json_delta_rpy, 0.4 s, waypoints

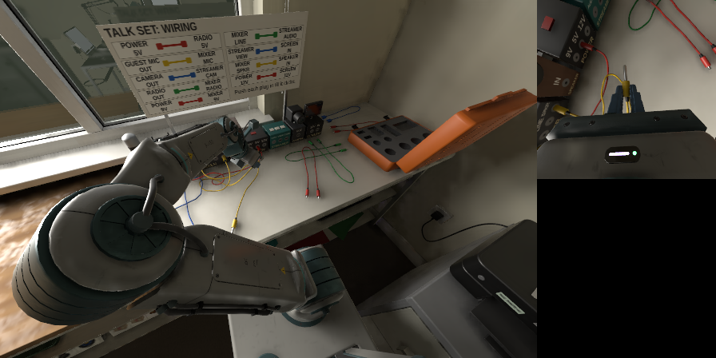R 471 21 84, 27 -43 -86, -84 -53 0, 12. Base. Camera -3 126 548, 62 -21 -75, -32 -95 0

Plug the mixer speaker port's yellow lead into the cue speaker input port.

{"arm": {"position": {"x": 31.5, "y": 17.5, "z": -4.4}, "rotation": {"roll": 0.2, "pitch": 0.0, "yaw": 28.3}, "grip": 0.00}, "base": {"forward": -0.1, "left": 0.0, "turn_left": 0.0}}
